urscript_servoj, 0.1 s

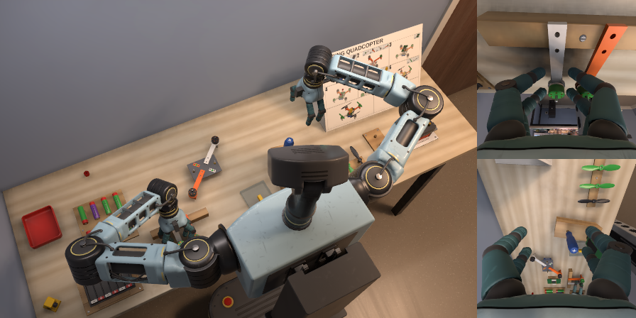R joints 103 69 -92 115 -81 97 47, 423 -281 269, 0 0 -100, -100 1 0, 85, tips 19 -51 131, 19 50 131, -19 51 131, -19 -50 131. L joints 72 64 -105 121 -93 80 -33, 272 235 44, -39 0 -92, 1 -100 0, 32, tips 19 24 131, 19 -24 131, -19 -24 131, -19 24 131. Torso joints 733. Base. Camera -225 320 1477, 42 -24 -88, -44 -90 3
servoj([1.7956, 1.1968, -1.6025, 2.0028, -1.4206, 1.6949, 0.8228]) # right
rq_move(60) # right
set_thumb([0.019, -0.051, 0.131]) # right
set_index([0.019, 0.050, 0.131]) # right
set_middle([-0.019, 0.051, 0.131]) # right
set_ring([-0.019, -0.050, 0.131]) # right
servoj([1.2631, 1.1190, -1.8340, 2.1137, -1.6283, 1.3955, -0.5674]) # left
rq_move(182) # left
set_thumb([0.019, 0.024, 0.131]) # left
set_index([0.019, -0.024, 0.131]) # left
set_middle([-0.019, -0.024, 0.131]) # left
set_ring([-0.019, 0.024, 0.131]) # left
set_torso([0.733])
set_base([0.000, 0.000, 0.0000])

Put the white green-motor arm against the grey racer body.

set_index([0.019, 0.051, 0.131]) # right
set_middle([-0.019, 0.050, 0.131]) # right
set_ring([-0.019, -0.051, 0.131]) # right
rq_move(207) # left
set_thumb([0.019, 0.018, 0.131]) # left
set_index([0.019, -0.019, 0.131]) # left
set_middle([-0.019, -0.019, 0.131]) # left
set_ring([-0.019, 0.019, 0.131]) # left
